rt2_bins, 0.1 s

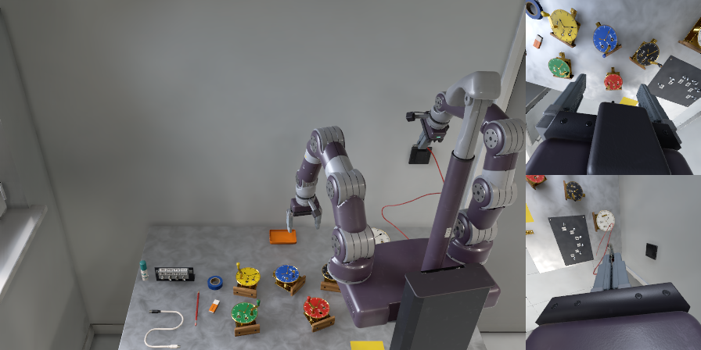R 406 -170 672, 38 2 -93, 92 -8 38, 7. L 437 222 335, 0 0 -100, 0 -100 0, 94. Base. Camera -980 669 1645, 79 -16 -59, -20 -98 1

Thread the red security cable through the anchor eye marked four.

0 123 131 115 129 139 129 254 128 128 128 128 128 128 0 128 128 128
